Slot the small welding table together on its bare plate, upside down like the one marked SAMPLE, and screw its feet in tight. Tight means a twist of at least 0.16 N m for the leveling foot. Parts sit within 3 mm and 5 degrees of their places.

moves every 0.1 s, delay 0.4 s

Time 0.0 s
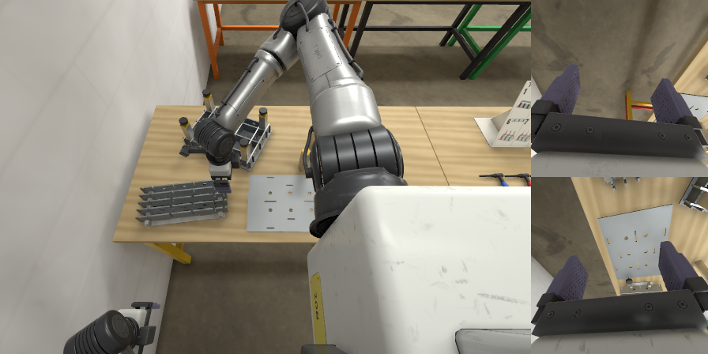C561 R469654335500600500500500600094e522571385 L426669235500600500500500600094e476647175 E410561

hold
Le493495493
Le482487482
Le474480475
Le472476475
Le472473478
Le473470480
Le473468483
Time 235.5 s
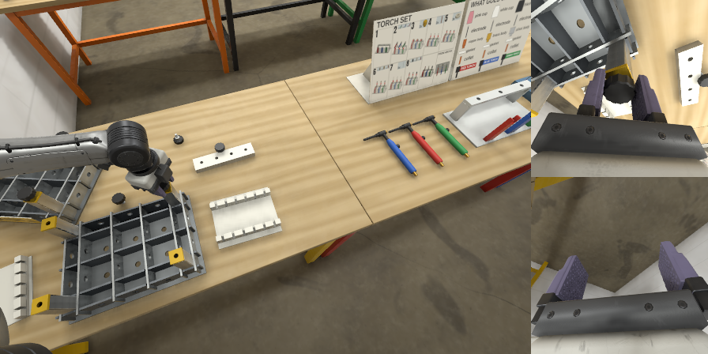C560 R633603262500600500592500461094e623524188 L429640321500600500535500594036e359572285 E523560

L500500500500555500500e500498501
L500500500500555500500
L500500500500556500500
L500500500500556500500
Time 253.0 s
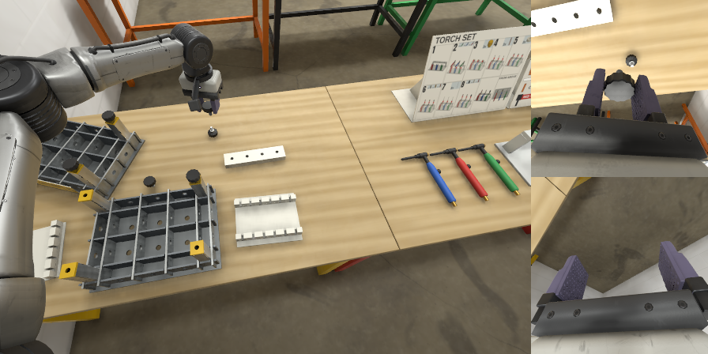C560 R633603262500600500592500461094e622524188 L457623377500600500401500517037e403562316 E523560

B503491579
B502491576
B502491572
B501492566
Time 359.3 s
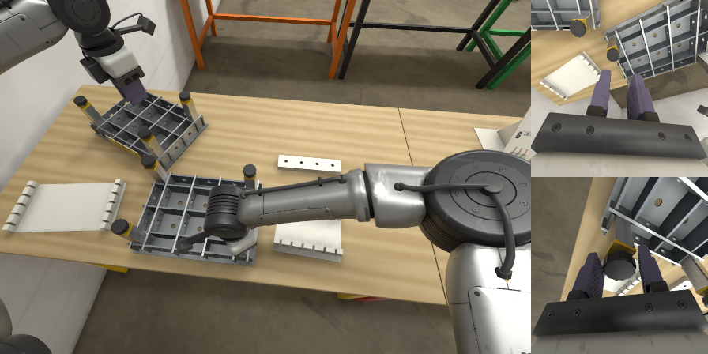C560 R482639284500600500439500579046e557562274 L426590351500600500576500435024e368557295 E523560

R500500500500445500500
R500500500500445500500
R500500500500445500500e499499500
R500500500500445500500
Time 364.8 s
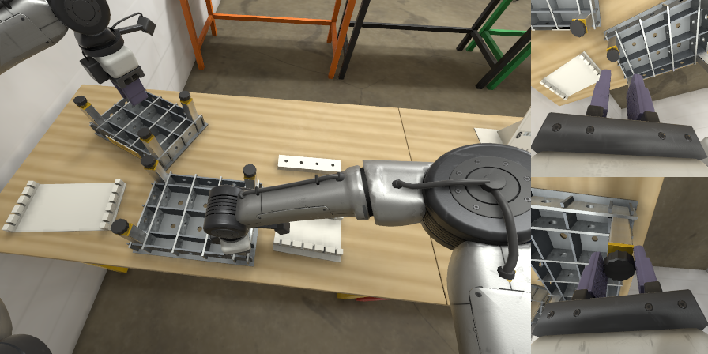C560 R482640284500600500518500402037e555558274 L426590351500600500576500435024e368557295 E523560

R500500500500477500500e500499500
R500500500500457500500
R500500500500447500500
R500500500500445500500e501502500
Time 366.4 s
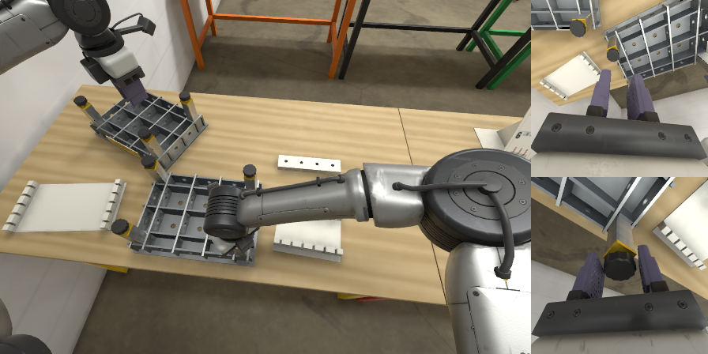C560 R482640284500600500570500571046e556561274 L426590351500600500576500435024e368557295 E523560

R500500501501445500500
R500500501501445500500
R500500500500445500500e500500500
R500500500500445500500
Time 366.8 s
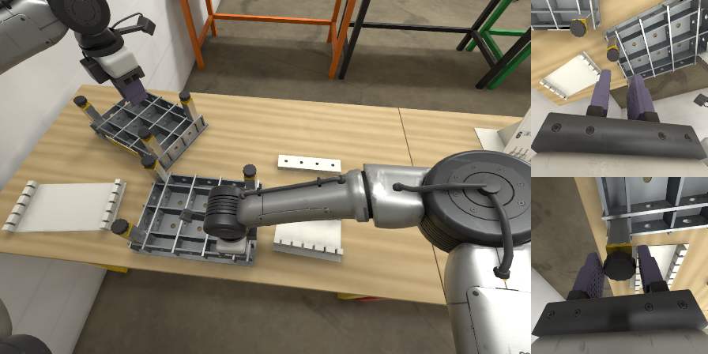C560 R482640284500600500495500600046e557562274 L426590351500600500576500435024e368557295 E523560

R500500500500445500500
R500500500500445500500e500500500
R500500500500444500500
R500500500500444500500
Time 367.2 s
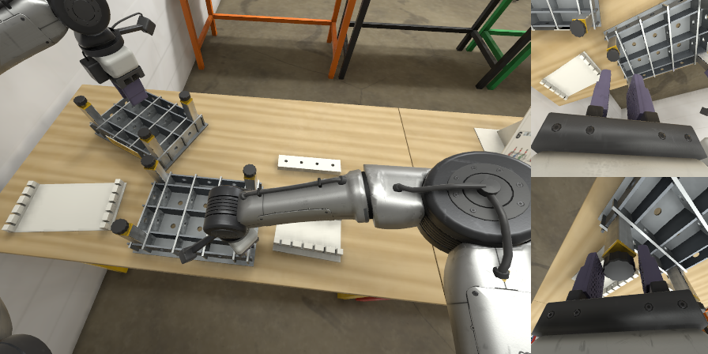C560 R482640284500600500424500565046e557562274 L426590351500600500576500435024e368557295 E523560

R500500500500445500500e500501500
R501500500500445500500
R500500500500445500500
R500500500500449500500e500499500
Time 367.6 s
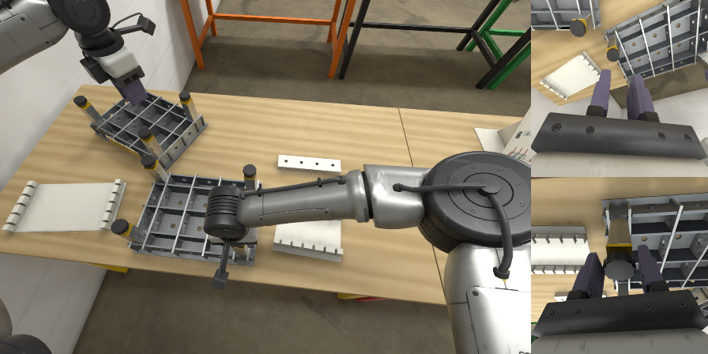C560 R482640284500600500401500488046e557562274 L426590351500600500576500435024e368557295 E523560

R500500500500468500500
R500500500500488500500
hold
R500500500500500500460
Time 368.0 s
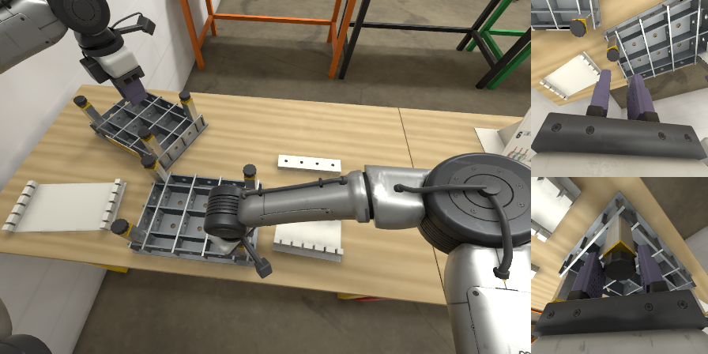C560 R482639284500600500434500425046e557563274 L426590351500600500576500435024e368557295 E523560

R500500500500500500460
R500500500500500500460
hold
hold
R500500500500501500461
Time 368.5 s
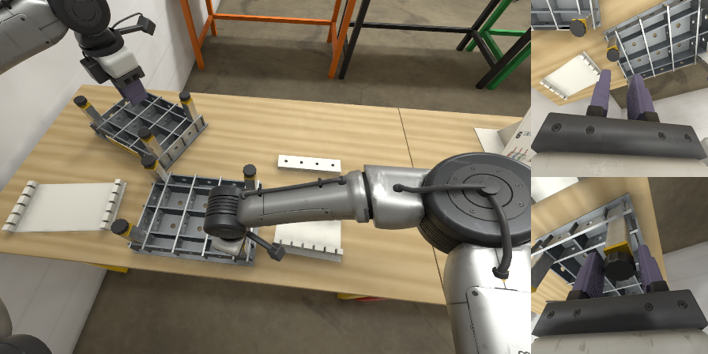C560 R482640284500600500467500405046e557563274 L426590351500600500576500435024e368557295 E523560

hold
R500500500500500500500
hold
hold
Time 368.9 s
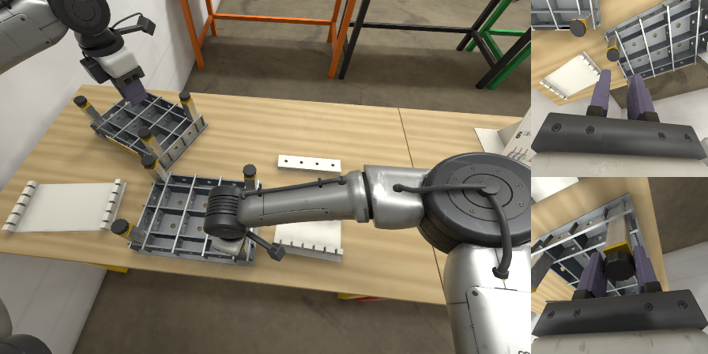C560 R482640284500600500467500405037e557563274 L426590351500600500576500435024e368557295 E523560

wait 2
R500500500500523500500
R500500500500546500500
R500500500500554500500e499498500
R500500500500555500500
R500500500500555500500
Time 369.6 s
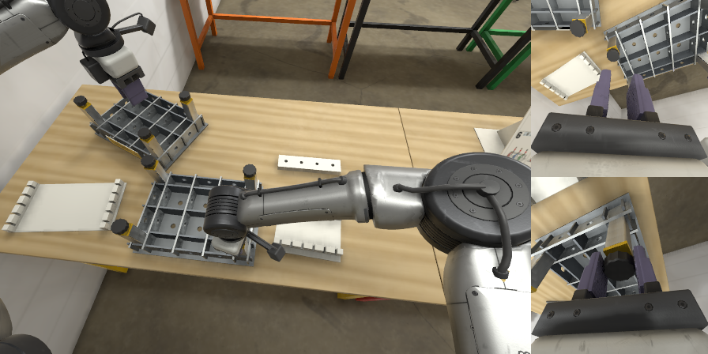C560 R482640284500600500464500407036e557563274 L426590351500600500576500435024e368557295 E523560

R500500500500555500500e499498500
R500500500500556500500
R500500500500555500500
R500500500500555500500e500499500
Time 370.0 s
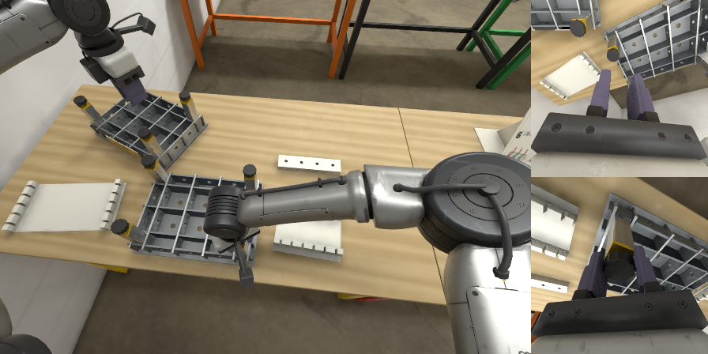C560 R482640284500600500408500462036e557562274 L426590351500600500576500435024e368557295 E523560

R500500500500555500500
R500500500500555500500e499498500
R500500500500556500500
R500500500500555500500e499498500
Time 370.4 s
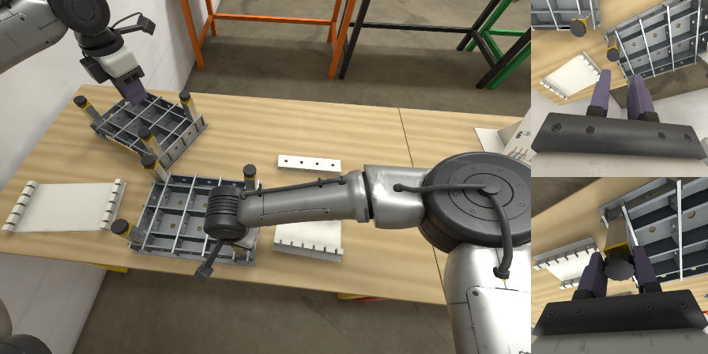C560 R482640284500600500409500541036e557562274 L426590351500600500576500435024e368557295 E523560

R500500500500555500500
R500500500500555500500
R500500500500556500500e499497500
R500500500500555500500
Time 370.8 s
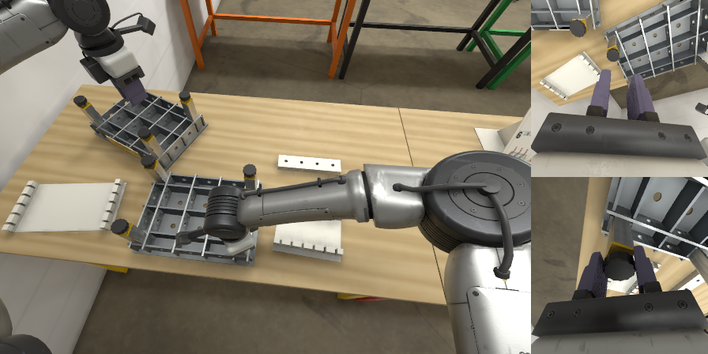C560 R482640284500600500469500595036e557562274 L426590351500600500576500435024e368557295 E523560

R500500500500555500500
R500500500500556500500e499499500
R500500500500555500500
R500500500500555500500e498497500
